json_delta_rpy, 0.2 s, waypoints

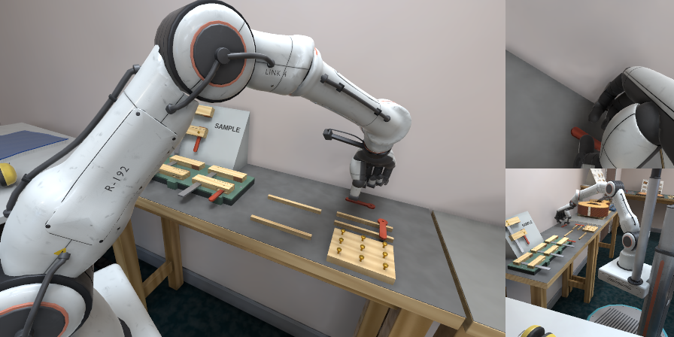R 784 -100 22, 0 0 -100, 96 28 0, 11, tips 24 43 155, 25 90 157, 9 61 106, -14 57 94, -30 55 85. Base. Camera 95 -330 392, 65 63 -42, 72 -69 6

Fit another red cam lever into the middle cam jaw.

{"arm": {"position": {"x": -0.1, "y": -0.2, "z": -10.0}, "thumb": {"thumb_x": 0.1, "thumb_y": -0.1, "thumb_z": -0.1}, "index": {"index_x": 0.0, "index_y": -0.5, "index_z": -0.1}, "middle": {"middle_x": 0.0, "middle_y": 0.0, "middle_z": 0.1}, "ring": {"ring_x": 0.0, "ring_y": -0.1, "ring_z": -0.7}, "little": {"little_x": -0.5, "little_y": -0.2, "little_z": -0.5}}}
